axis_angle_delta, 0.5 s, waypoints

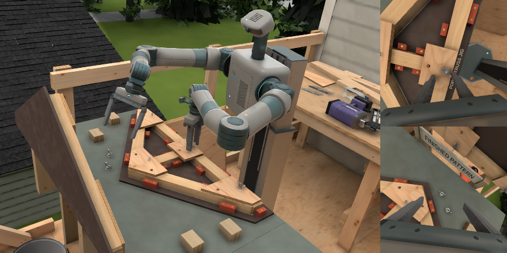R 728 57 162, 39 17 -91, 67 -73 15, 128. L 411 128 72, 0 -1 -100, -82 -58 0, 54. Base. Camera 1085 1395 977, -40 -77 -49, -91 41 9

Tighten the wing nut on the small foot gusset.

right position: 0.1 0.0 0.0
left position: 0.1 -1.8 0.0; rotation: 0.01 0.00 -1.00 15.3; gripper: 2.6
